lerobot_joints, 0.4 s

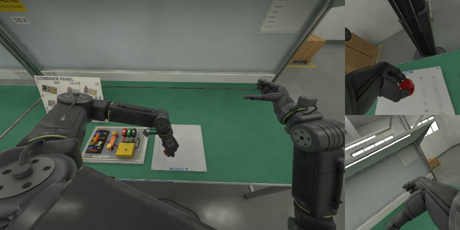R joints 22 24 -10 130 32 -60 85, 539 -108 1281, 42 87 -25, 91 -41 9, 81, tips 13 -10 103, 18 89 104, 3 90 105, -11 90 102, -24 88 86. L joints 64 51 -96 114 84 -62 -67, 355 147 955, 16 18 -97, 57 78 25, 12, tips 13 -28 104, 20 -52 105, 5 -53 105, -8 -35 48, -18 -34 43. Torso joints 883. Base. Camera 125 28 1548, 59 23 -77, 37 -93 0
{"right_j1.pos": 22.3, "right_j2.pos": 24.2, "right_j3.pos": -10.1, "right_j4.pos": 130.0, "right_j5.pos": 31.8, "right_j6.pos": -60.1, "right_j7.pos": 84.6, "right_grip.pos": 100, "right_thumb_x.pos": 12.5, "right_thumb_y.pos": -10.4, "right_thumb_z.pos": 103.3, "right_index_x.pos": 17.8, "right_index_y.pos": 89.0, "right_index_z.pos": 104.3, "right_middle_x.pos": 3.3, "right_middle_y.pos": 89.6, "right_middle_z.pos": 105.3, "right_ring_x.pos": -10.5, "right_ring_y.pos": 89.9, "right_ring_z.pos": 102.2, "right_little_x.pos": -23.6, "right_little_y.pos": 87.8, "right_little_z.pos": 85.8, "left_j1.pos": 64.1, "left_j2.pos": 50.8, "left_j3.pos": -96.3, "left_j4.pos": 114.4, "left_j5.pos": 84.4, "left_j6.pos": -61.8, "left_j7.pos": -66.6, "left_grip.pos": 15, "left_thumb_x.pos": 12.6, "left_thumb_y.pos": -28.2, "left_thumb_z.pos": 103.9, "left_index_x.pos": 20.4, "left_index_y.pos": -52.4, "left_index_z.pos": 105.4, "left_middle_x.pos": 5.1, "left_middle_y.pos": -52.9, "left_middle_z.pos": 105.1, "left_ring_x.pos": -7.9, "left_ring_y.pos": -34.5, "left_ring_z.pos": 47.9, "left_little_x.pos": -17.6, "left_little_y.pos": -34.4, "left_little_z.pos": 43.5, "t1.pos": 883.2, "forward.pos": 0.0, "left.pos": 0.0, "turn_left.pos": 0.0}

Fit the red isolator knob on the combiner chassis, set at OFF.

{"right_j1.pos": 22.3, "right_j2.pos": 24.2, "right_j3.pos": -10.2, "right_j4.pos": 130.0, "right_j5.pos": 31.7, "right_j6.pos": -60.1, "right_j7.pos": 84.6, "right_grip.pos": 100, "right_thumb_x.pos": 12.5, "right_thumb_y.pos": -10.3, "right_thumb_z.pos": 103.3, "right_index_x.pos": 17.8, "right_index_y.pos": 89.0, "right_index_z.pos": 104.3, "right_middle_x.pos": 3.3, "right_middle_y.pos": 89.6, "right_middle_z.pos": 105.3, "right_ring_x.pos": -10.6, "right_ring_y.pos": 89.9, "right_ring_z.pos": 102.2, "right_little_x.pos": -23.7, "right_little_y.pos": 87.8, "right_little_z.pos": 85.8, "left_j1.pos": 61.7, "left_j2.pos": 61.0, "left_j3.pos": -94.0, "left_j4.pos": 118.9, "left_j5.pos": 83.9, "left_j6.pos": -55.3, "left_j7.pos": -54.9, "left_grip.pos": 0, "left_thumb_x.pos": 14.7, "left_thumb_y.pos": -45.0, "left_thumb_z.pos": 97.9, "left_index_x.pos": 18.8, "left_index_y.pos": -42.5, "left_index_z.pos": 102.3, "left_middle_x.pos": 4.7, "left_middle_y.pos": -44.6, "left_middle_z.pos": 101.3, "left_ring_x.pos": -8.9, "left_ring_y.pos": -35.5, "left_ring_z.pos": 47.0, "left_little_x.pos": -18.6, "left_little_y.pos": -35.4, "left_little_z.pos": 42.5, "t1.pos": 883.2, "forward.pos": -0.1, "left.pos": 0.0, "turn_left.pos": 0.0}
